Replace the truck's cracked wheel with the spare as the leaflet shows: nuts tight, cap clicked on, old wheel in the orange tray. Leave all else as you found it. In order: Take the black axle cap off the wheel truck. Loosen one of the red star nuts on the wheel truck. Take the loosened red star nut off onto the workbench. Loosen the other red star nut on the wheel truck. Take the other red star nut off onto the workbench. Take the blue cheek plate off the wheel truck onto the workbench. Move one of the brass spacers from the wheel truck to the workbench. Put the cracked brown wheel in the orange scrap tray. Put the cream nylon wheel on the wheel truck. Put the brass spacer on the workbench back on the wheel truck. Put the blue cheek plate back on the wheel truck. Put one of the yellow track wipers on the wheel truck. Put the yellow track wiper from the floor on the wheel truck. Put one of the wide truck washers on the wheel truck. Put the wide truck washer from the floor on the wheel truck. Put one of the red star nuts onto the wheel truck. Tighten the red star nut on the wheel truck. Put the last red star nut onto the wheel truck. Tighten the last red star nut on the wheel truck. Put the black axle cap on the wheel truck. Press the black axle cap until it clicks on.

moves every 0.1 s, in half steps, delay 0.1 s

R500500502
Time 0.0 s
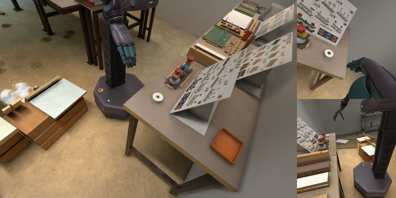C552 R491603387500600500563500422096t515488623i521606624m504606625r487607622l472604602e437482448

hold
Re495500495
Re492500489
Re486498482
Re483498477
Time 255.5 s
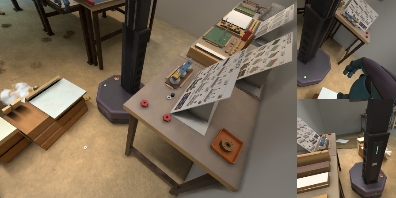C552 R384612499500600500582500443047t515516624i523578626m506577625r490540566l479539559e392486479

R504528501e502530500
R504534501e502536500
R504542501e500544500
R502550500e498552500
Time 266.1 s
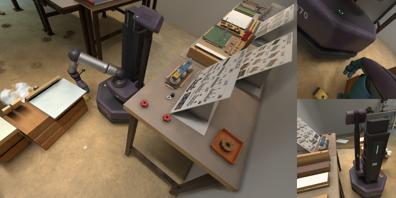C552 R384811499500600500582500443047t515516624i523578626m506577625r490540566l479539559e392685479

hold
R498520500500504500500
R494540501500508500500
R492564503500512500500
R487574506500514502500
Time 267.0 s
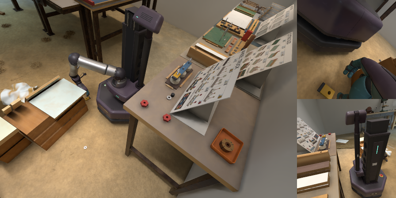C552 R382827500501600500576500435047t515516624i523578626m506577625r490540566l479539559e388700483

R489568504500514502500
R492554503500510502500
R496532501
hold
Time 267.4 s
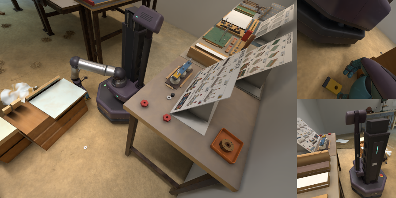C552 R380840501500600500570500429047t515516624i523578626m506577625r490540566l479539559e386711488

hold
R500500500
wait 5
R498498502
hold
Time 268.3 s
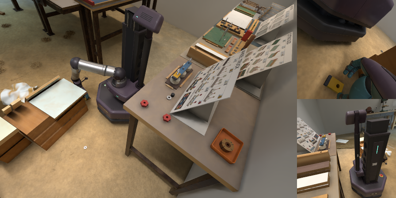C552 R380842501500600500570500428047t515516624i523578626m506577625r490540566l479539559e386713488

hold
hold
R502518498
R502536498
R502548498
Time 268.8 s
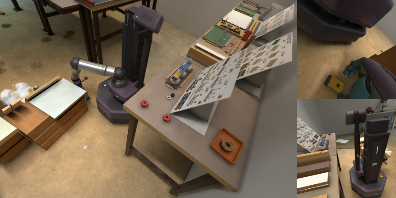C552 R379842501500600500570500428047t515516624i523578626m506577625r490540566l479539559e386714488

R502546500
R502536500
R500524500
R500514500
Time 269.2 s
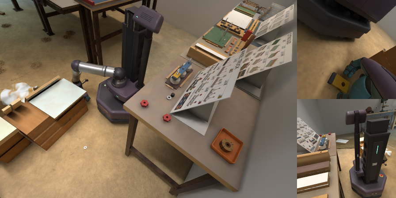C552 R380850501500600500570500428047t515516624i523578626m506577625r490540566l479539559e386721489

hold
R500506500
Ri500499500
hold
Rt499499500
R500504500t500512500i500488500m500488500
R500502500
R498500502i500487500m500487500
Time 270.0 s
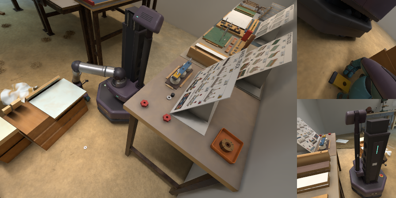C552 R380851501500600500570500428046t515516625i524577626m506577626r490540566l479539559e386722489

R500502500t500511500m500494500
Rt500502500i500493500m500496500
Rt500507498i499494498m500496498r500500499
Rt501514495i499492497m500492496r500500497l500501498
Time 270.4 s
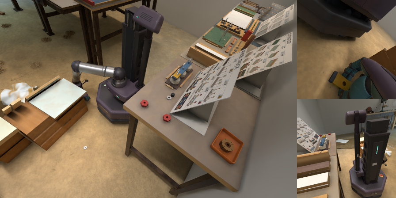C552 R380851501500600500570500428027t515524625i524567626m506566626r490540566l479539559e386722489

Rt501521493i498490496m500491495l501500497
Ri499492498m500492497r500500497l501500497
Rt502522494i499491498m499491497r500500497l501500497
Rt502521495r500500497
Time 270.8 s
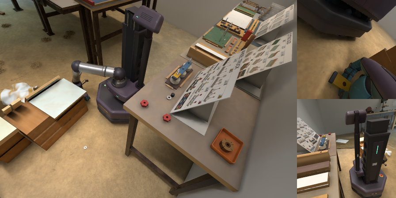C552 R380851501500600500570500428025t515525624i523565625m507564625r490540563l479539557e386722489

Rr500500497l500500498
R500498500r500501497l500500498
R500492500e501490508
R502482500e499480506
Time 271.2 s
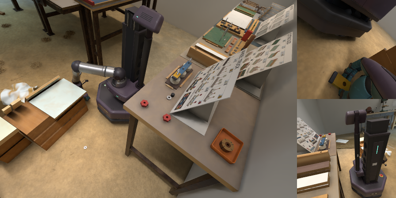C552 R379851501500600500570500428025t515525624i524565626m506564625r490540559l479539554e386722489

R500470500t502520494r499501498l500501499
R500458500
R500446500
R504434499500496500500r500502499l500501499
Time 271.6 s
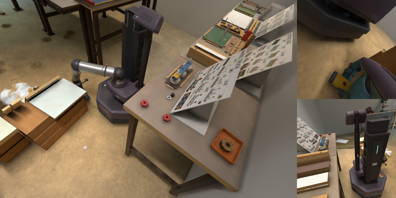C552 R380847501500600500570500428025t515525624i524565626m506565625r490541557l479540552e386718489

R508422497500492500500
R513410494500486500500
R515400494500482500500e514408472
R517396492500480500500e518406470
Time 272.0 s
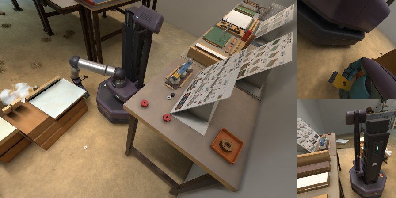C552 R381835501500600500572500431025t515525624i524565626m506565625r490543556l478541551e387706486

R517396494500480500500e522410473
R517410494500484498500e524422473
R513428494500486498500
R509452495
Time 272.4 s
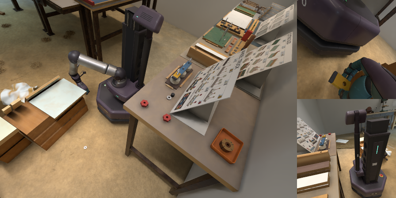C552 R383817499499600500580501440025t515525624i524565626m506565625r490543556l478541551e390690481

hold
hold
hold
hold
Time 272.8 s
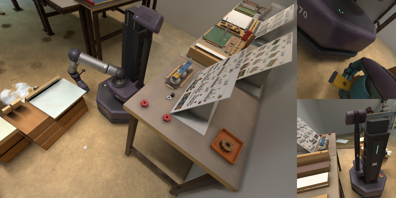C552 R384812499500600500582500443025t515525624i524565626m506565625r490543556l478541551e392686479

R500498500
R500492500e500494500
R500486500e500486500
R500476500e500478500
R500470500e500470500
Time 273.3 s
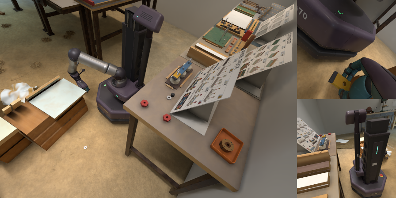C552 R384810499500600500582500443025t515525624i524565626m506565625r490543556l478541551e392685479

R500462500e500462500
R502454500e500454500
R502446500e500448500
R502438500e502442498
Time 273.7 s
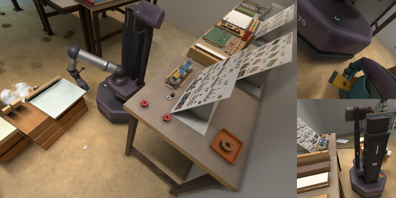C552 R384803499500600500582500443025t515525624i524565626m506565625r490543556l478541551e392679479

R500434500e504438499
R500440500e502442498
R500444500e500444500
R500444500e500446500
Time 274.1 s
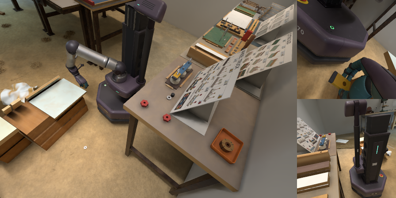C552 R384793499500600500582500443025t515525624i524565626m506565625r490543556l478541551e393669479

R500444500e500446500
R500444500e500446500
R502444500e500446500
R500446500e500448500
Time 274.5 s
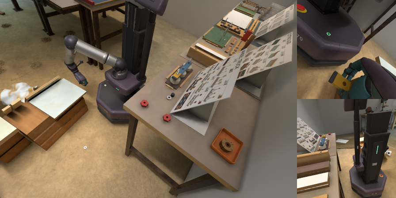C552 R384784499500600500582500443025t515525624i524565626m506565625r490543556l478541551e393659479

R500448500e500450500
R500450500e500450500
R502448500e500448500
R502448500e500448500
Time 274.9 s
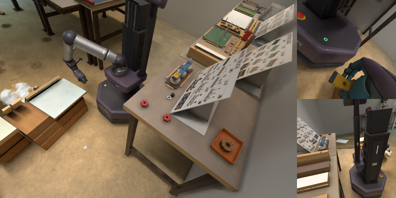C552 R384775499500600500582500443025t515525624i524565626m506565625r490543556l478541551e393651479

R502446500e500448500
R500448500e500448500
R500444500e500446500
R500446500e500446500
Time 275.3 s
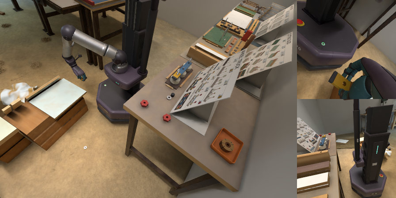C552 R384766499500600500582500443025t515525624i524565626m506565625r490543556l478541551e393642479

R502446500e500448500
R502448500e500450500
R502448500e500450500
R500448500e500450500
